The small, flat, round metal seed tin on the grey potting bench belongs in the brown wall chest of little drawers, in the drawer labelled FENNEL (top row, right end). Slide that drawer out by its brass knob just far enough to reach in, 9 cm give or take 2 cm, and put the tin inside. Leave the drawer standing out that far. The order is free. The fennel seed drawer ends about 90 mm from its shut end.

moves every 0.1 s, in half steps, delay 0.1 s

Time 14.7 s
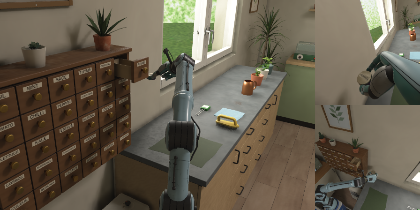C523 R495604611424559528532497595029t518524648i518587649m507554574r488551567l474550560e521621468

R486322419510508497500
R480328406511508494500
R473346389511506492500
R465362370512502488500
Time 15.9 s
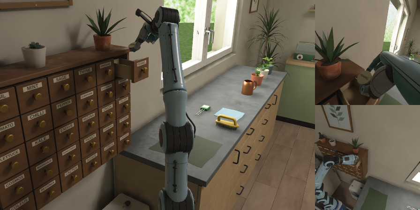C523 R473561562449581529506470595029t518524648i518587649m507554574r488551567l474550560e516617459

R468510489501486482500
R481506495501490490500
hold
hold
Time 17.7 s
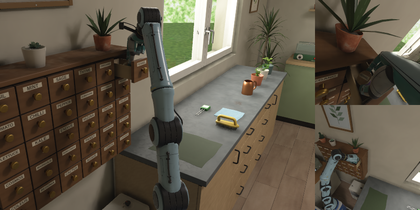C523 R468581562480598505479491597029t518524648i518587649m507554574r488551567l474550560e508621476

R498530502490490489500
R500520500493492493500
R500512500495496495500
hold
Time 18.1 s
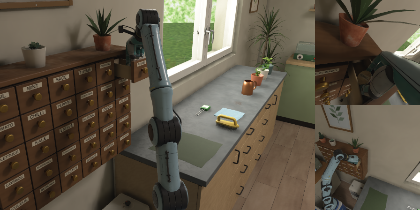C523 R468585562485599500474496597029t518524648i518587649m507554574r488551567l474550560e507622478

R500504500
hold
hold
hold
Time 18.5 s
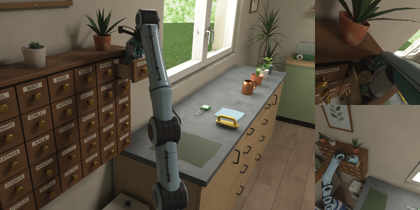C523 R468585562486599499474497597029t518524648i517587649m507554574r488551567l474550560e507622478

R500500500
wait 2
Rt500511498i501489498
Rt500504500i500496500
Rt500499500i500501500
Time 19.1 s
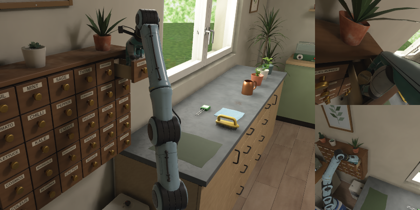C523 R468585562486599499474497597029t518523648i517587649m507554574r488551567l474550560e507622479

hold
Rt500499500i500501500
Ri500501500
Rt500499500
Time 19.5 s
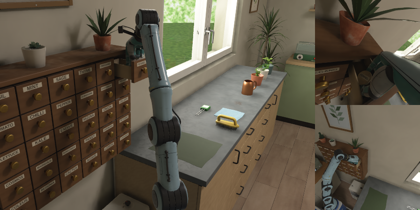C523 R468585562486599499474497597032t517521648i517589649m507554574r488551567l474550560e507622479

R502494500502502502500i500501500
R502484498505506505500
R504468497510510513500
R503452495515514520500
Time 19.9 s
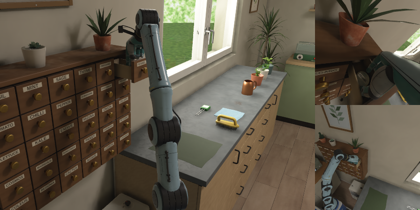C523 R468583562483599502476494597033t517521648i517589649m507554574r488551567l474550560e507621478

R507436495520518527500t501500500i500501500m500500501r500500501l500500501
R509424491523520533500m500499506r500497503l500499502
R518412485526522541500t500501500m500499507r500498507l500498504
R528406482527524549500m500500507r500499505l501497507
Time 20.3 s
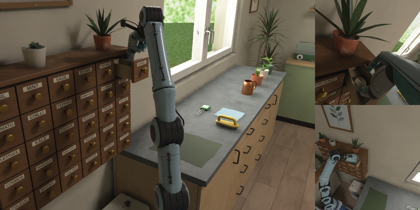C523 R468573561469594514488481597032t518521648i517590649m507553580r488548570l473549563e510619471

R544408471526528555500m500500507r500500503l501499504
R559414463523534559500m500499506r500500502
R569424458519536558500m500499504r500500502l500500502
R571434457516538554500r500500502
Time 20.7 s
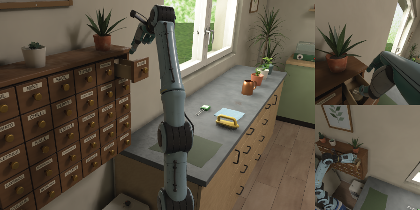C523 R475559558447579532511469595031t518522648i517590649m507552587r488548574l474548567e517616453

R563448462513534547500m500500501r500500502
R550460470510528537500r500500502l501500502
R535474479506520525500r500500503
R521484489
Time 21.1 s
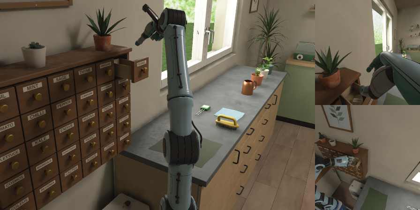C523 R483551553437563545532469589031t518522648i517590649m507552588r488548577l474547570e519616439

R511492494l500499501
hold
hold
hold
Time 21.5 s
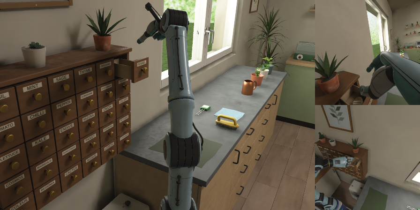C523 R484549553437562547535469588031t518522648i517590649m507552588r488548579l474546571e519616437

hold
hold
hold
hold
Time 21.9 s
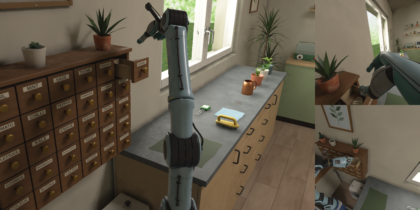C523 R484549553437562547535469588031t518522648i517590649m507552588r488548579l474546571e519616437

hold
hold
hold
hold
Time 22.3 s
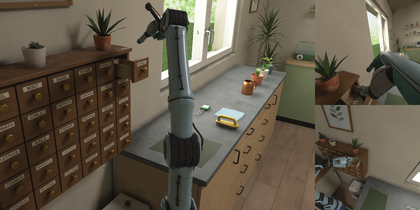C523 R484549553437562547535469588031t518522648i517590649m507552588r488548579l474546571e519616437

done
